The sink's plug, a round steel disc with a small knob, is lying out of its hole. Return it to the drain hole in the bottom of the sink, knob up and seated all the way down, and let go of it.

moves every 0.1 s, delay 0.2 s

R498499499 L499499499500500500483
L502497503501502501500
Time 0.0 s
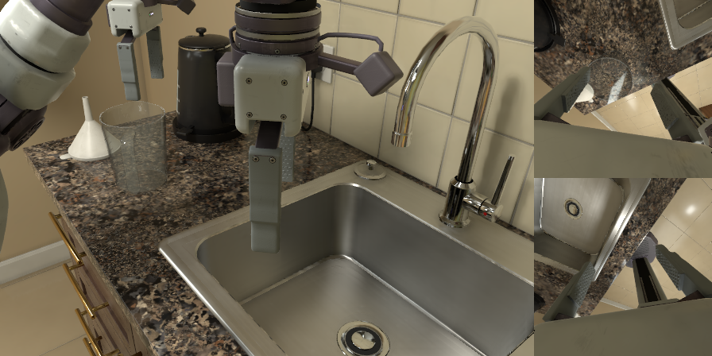C531 R501561339500600500486500401104e463491291 L446570446500600500486500401104e475488391

L508493510502505503467
R499500499 L517494519503507505500
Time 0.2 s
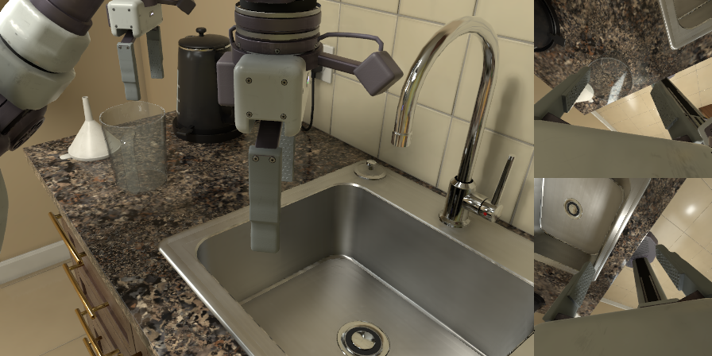C531 R501561339500600500486500401104e463491291 L447570446500600500486500401102e475488391

L526499527504508506464
L534510527504508505500
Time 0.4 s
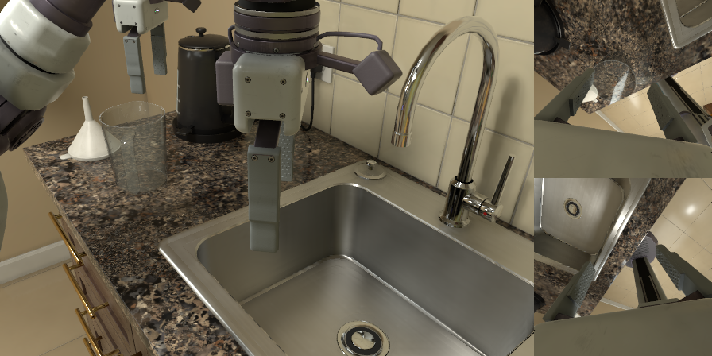C531 R501561339500600500486500401104e463491291 L449569448497600502482501402085e476488390

L540520522504508504466
L545527513503508502500
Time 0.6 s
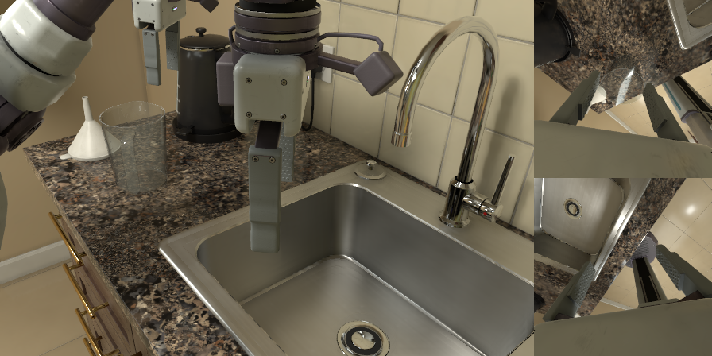C531 R501561338500600500486500401104e463491291 L455569454492600505476503403067e478491391

L547528505503507501500
L549526500503507499500
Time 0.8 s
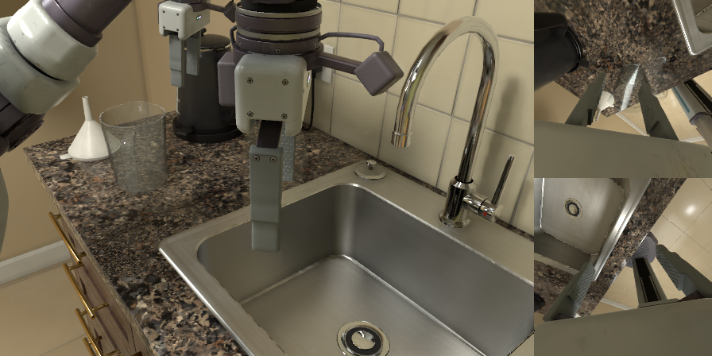C531 R502561339500600500486500401104e463491291 L464574459490599507471504405049e482495393

L551524499503507497500
L552524500501506495500
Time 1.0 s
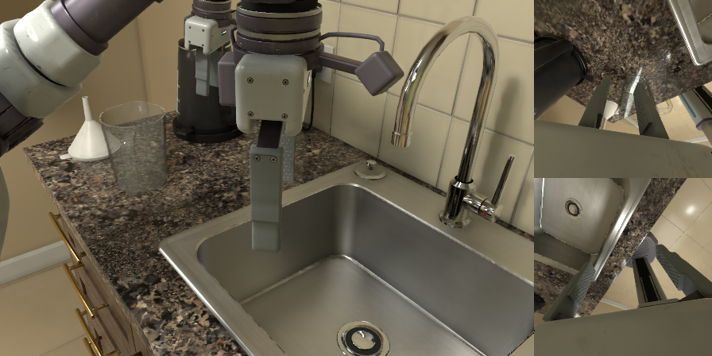C531 R502561339500600500486500401104e463491291 L474580460489599509466505406038e486500392

L552525501499505494500
L552525501498505493500
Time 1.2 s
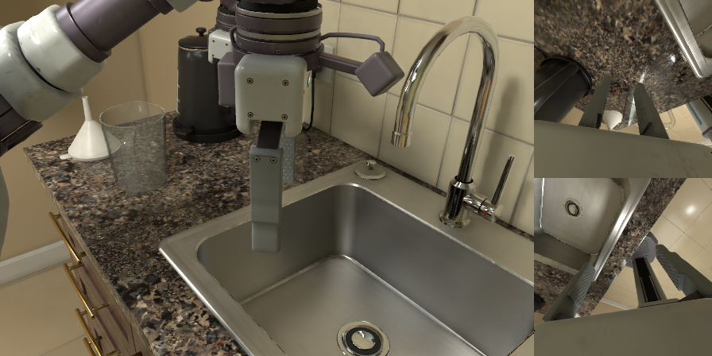C531 R502561338500600500486500401104e463491290 L484585459491599511461507408038e489504391

L554525500497505491500
L555524499495505490500
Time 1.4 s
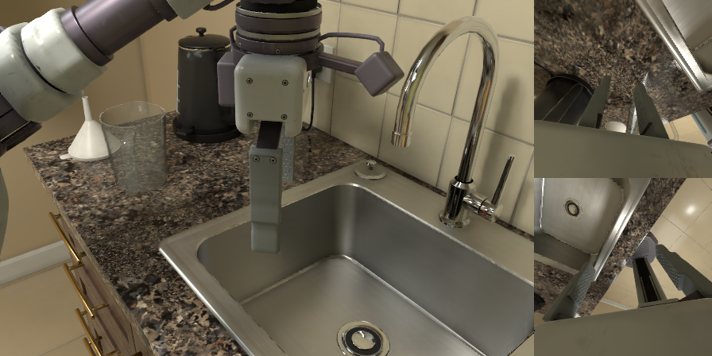C531 R501561338500600500486500401104e463491291 L495590460495599510459507409038e490507392

L555522498494504490500
L555521498493504489500e495508536
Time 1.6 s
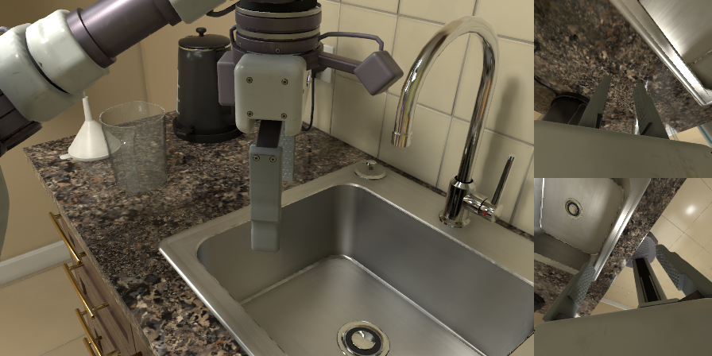C531 R502561339500600500486500401104e463491291 L506596460501600508456507411038e491509395

L556520500491504487500e491510544
L557518503491503484500e490516549
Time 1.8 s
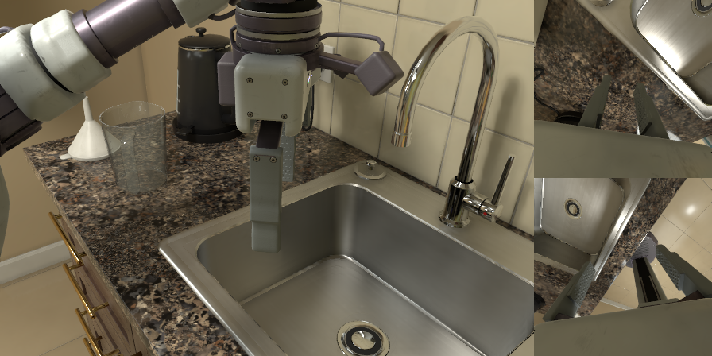C531 R502561339500600500486500401104e463491290 L518600460507600503454506412038e492512401

L558518505491502483500
L553514504492501483500
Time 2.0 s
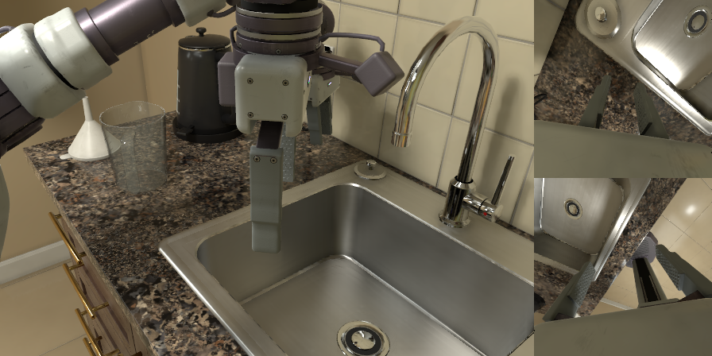C531 R502561338500600500486500401104e463491290 L529605460516599496451504413038e490513409

L547510503494499484500
L535505501496498487500
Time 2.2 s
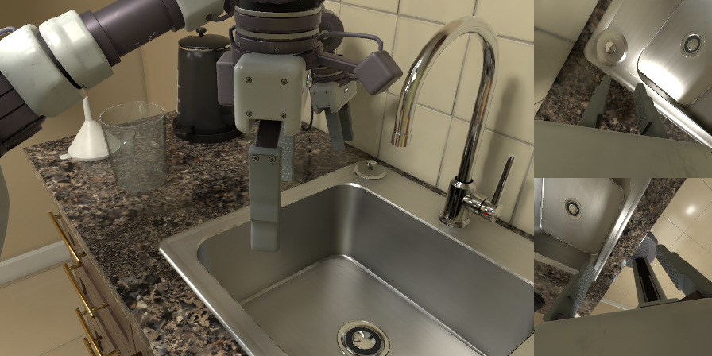C531 R501561339500600500486500401104e463491290 L541609461526596490451504413038e488518418

L523502500497498491500
L512500499498498494500
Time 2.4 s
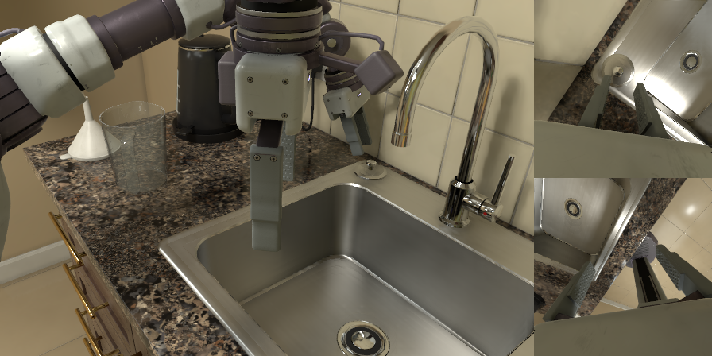C531 R502561339500600500486500401104e463491290 L550611462535592486452505412038e487523425

L504499500
hold
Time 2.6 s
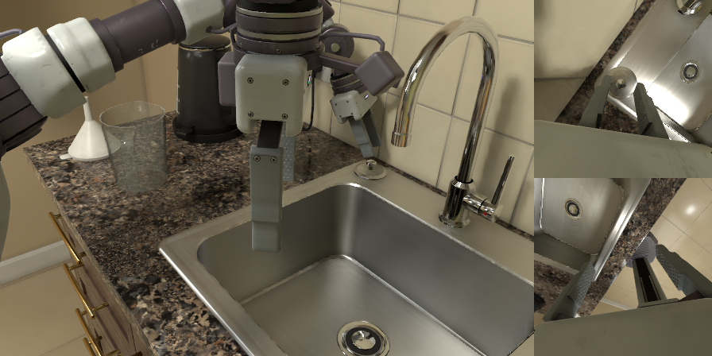C531 R502561338500600500486500401104e463491290 L555611462540590485453506412038e486526428

hold
hold
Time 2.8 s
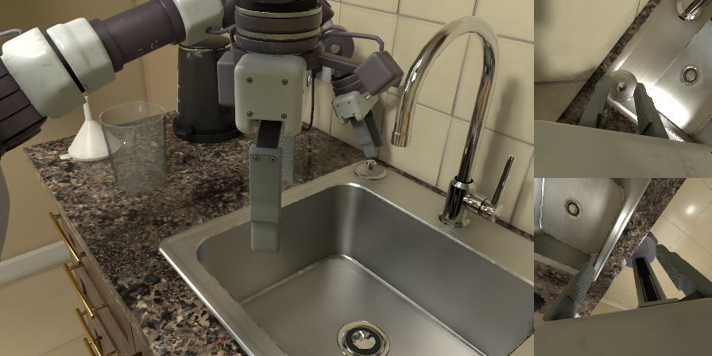C531 R501561339500600500486500401104e463491290 L555611462542590485454506411038e486527429

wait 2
L497498498
L497497497
hold
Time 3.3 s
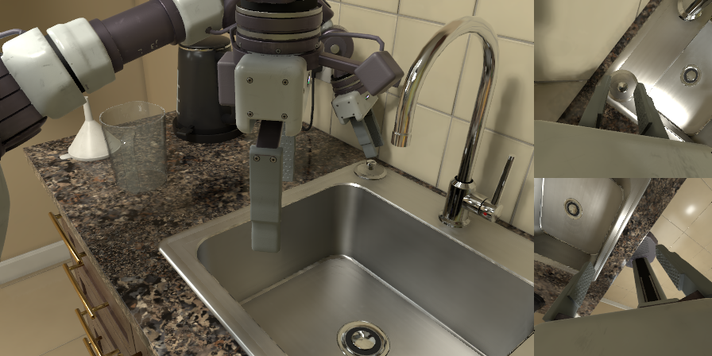C531 R502561339500600500486500401104e463491290 L555611462542589485454506411038e486527429

L498498498
hold
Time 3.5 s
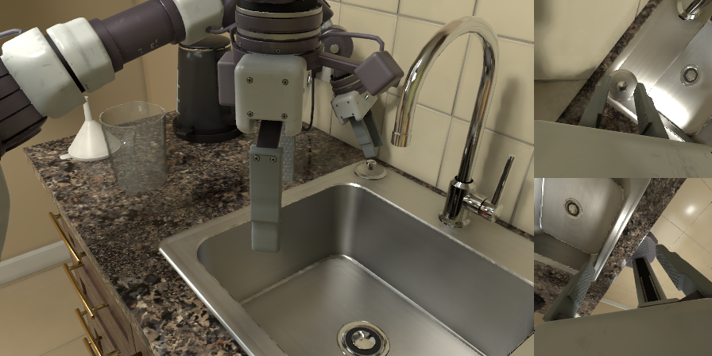C531 R502561339500600500486500401104e463491290 L555611462542589485454506411038e486526428

hold
L498507499
L498514499
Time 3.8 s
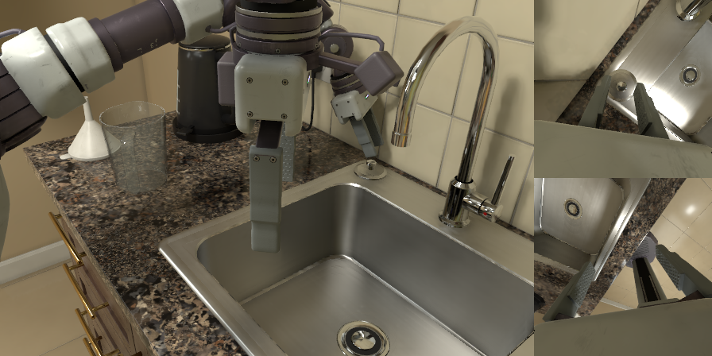C531 R501561339500600500486500401104e463491290 L555611462542589485454506411038e486526428

L497518499
L498516499
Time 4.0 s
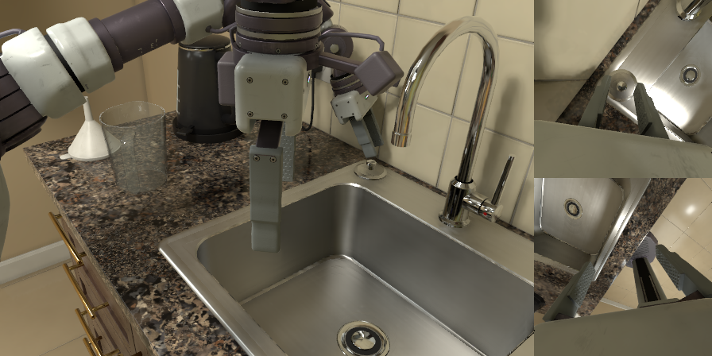C531 R501561339500600500486500401104e463491290 L555613462542590485454506411038e486528429

L498513498
L498509498
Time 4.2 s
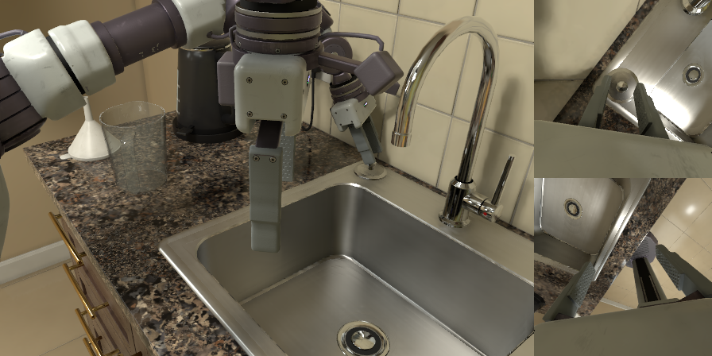C531 R501561339500600500486500401104e463491290 L555616462542590485454506411038e487529429

hold
hold
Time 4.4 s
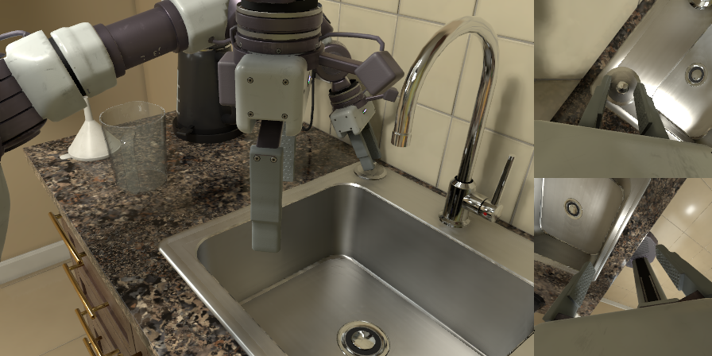C531 R502561339500600500486500401104e463491290 L555619462542590485454506411038e487531429

hold
L498499499501500500462
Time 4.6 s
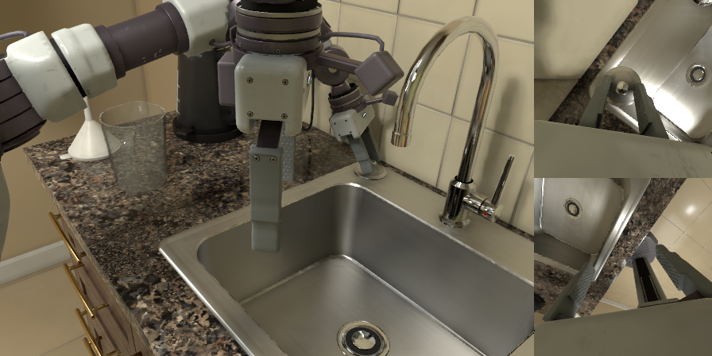C531 R502561339500600500486500401104e463491290 L555620462542589485454506411038e487532429

hold
L499499499500500500500
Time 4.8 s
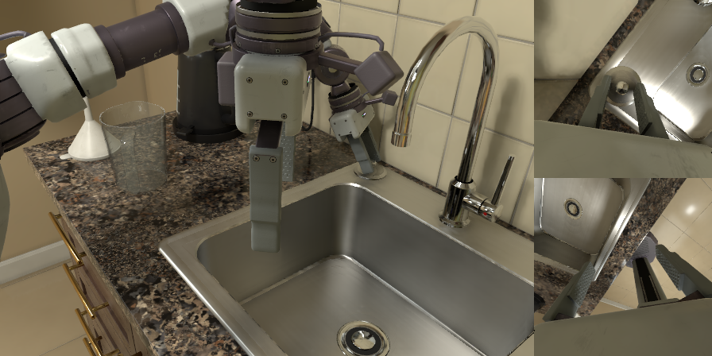C531 R501561339500600500486500401104e463491290 L555620462542589485454506411038e487532429

hold
hold
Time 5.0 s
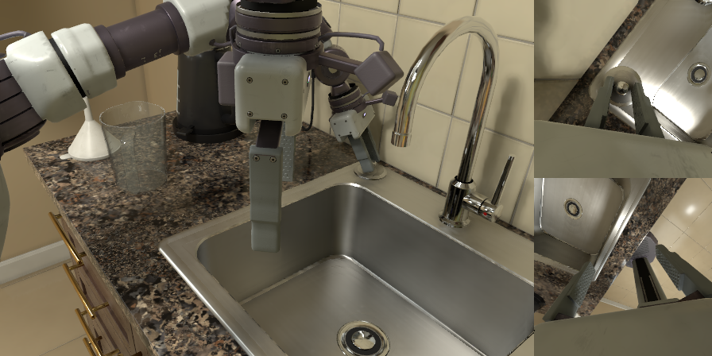C531 R502561339500600500486500401104e463491290 L555620462542590485454507411026e488531428

hold
hold
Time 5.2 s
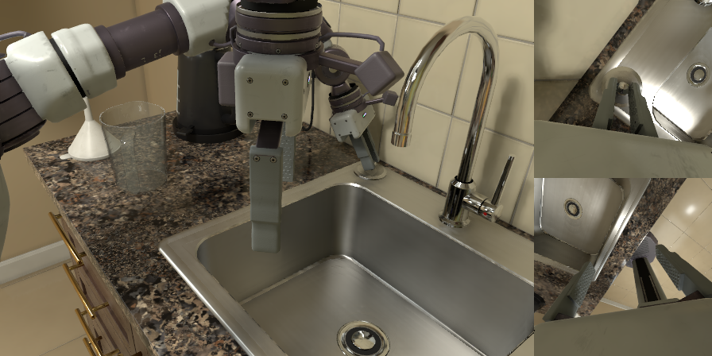C531 R502561339500600500486500401104e463491290 L555620462542590485454507411020e488532429

hold
L498495499
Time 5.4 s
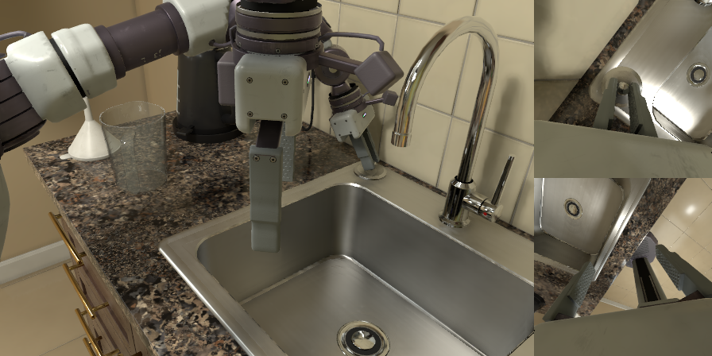C531 R501561339500600500486500401104e463491290 L555620462542590485454506411019e488532429

L498489500
L498482495500501500500
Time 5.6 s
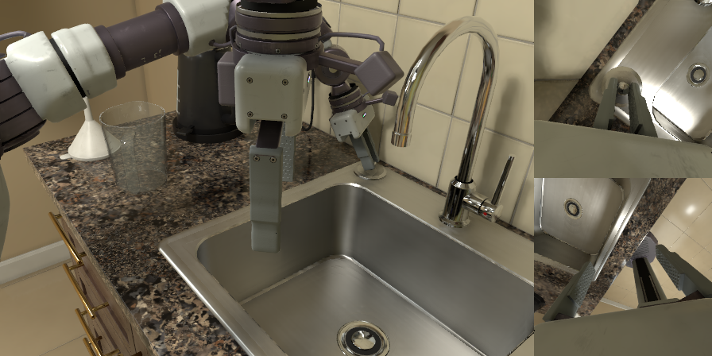C531 R501561339500600500486500401104e463491290 L555620462542590485454506411019e487532429

L496477486501505500500
L492477472501510501500
